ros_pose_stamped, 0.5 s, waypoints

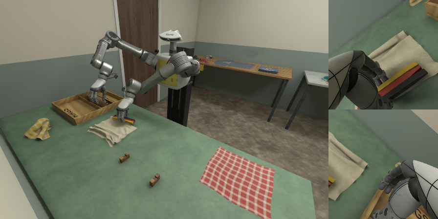R 717 -150 937, 5 1 -100, 98 18 5, 44, tips 14 20 134, 25 81 135, 6 82 136, -11 82 131. L 687 54 856, 1 0 -100, -98 -19 -1, 33, tips 14 -24 134, 24 -73 136, 6 -73 136, -11 -72 131. Base. Camera 1196 766 1410, -70 -52 -50, -61 79 3
right_pose: {position: {x: 0.7174, y: -0.1502, z: 0.9367}, orientation: {x: 0.641, y: 0.767, z: 0.020, w: 0.018}}
right_gripper: {position: 0.0445}
right_thumb: {thumb_x: 0.0136, thumb_y: 0.0205, thumb_z: 0.1345}
right_index: {index_x: 0.0248, index_y: 0.0807, index_z: 0.1354}
right_middle: {middle_x: 0.0063, middle_y: 0.0815, middle_z: 0.1356}
right_ring: {ring_x: -0.0114, ring_y: 0.0820, ring_z: 0.1314}
left_pose: {position: {x: 0.6871, y: 0.0543, z: 0.8557}, orientation: {x: -0.770, y: 0.638, z: -0.002, w: 0.005}}
left_gripper: {position: 0.0329}
left_thumb: {thumb_x: 0.0142, thumb_y: -0.0240, thumb_z: 0.1336}
left_index: {index_x: 0.0245, index_y: -0.0732, index_z: 0.1355}
left_middle: {middle_x: 0.0065, middle_y: -0.0729, middle_z: 0.1355}
left_ring: {ring_x: -0.0114, ring_y: -0.0721, ring_z: 0.1313}
base: {forward: 0.0000, left: 0.0000, turn_left: 0.000}

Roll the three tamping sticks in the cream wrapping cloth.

right_pose: {position: {x: 0.7172, y: -0.1502, z: 0.9367}, orientation: {x: 0.641, y: 0.767, z: 0.020, w: 0.018}}
right_gripper: {position: 0.0442}
right_thumb: {thumb_x: 0.0139, thumb_y: 0.0206, thumb_z: 0.1345}
right_index: {index_x: 0.0247, index_y: 0.0808, index_z: 0.1354}
right_middle: {middle_x: 0.0063, middle_y: 0.0808, middle_z: 0.1355}
right_ring: {ring_x: -0.0115, ring_y: 0.0814, ring_z: 0.1314}
left_pose: {position: {x: 0.7425, y: 0.0646, z: 0.8554}, orientation: {x: -0.743, y: 0.669, z: -0.002, w: 0.006}}
left_gripper: {position: 0.0183}
left_thumb: {thumb_x: 0.0113, thumb_y: -0.0441, thumb_z: 0.1286}
left_index: {index_x: 0.0237, index_y: -0.0625, index_z: 0.1327}
left_middle: {middle_x: 0.0062, middle_y: -0.0679, middle_z: 0.1342}
left_ring: {ring_x: -0.0113, ring_y: -0.0693, ring_z: 0.1305}
base: {forward: 0.0002, left: 0.0000, turn_left: 0.000}
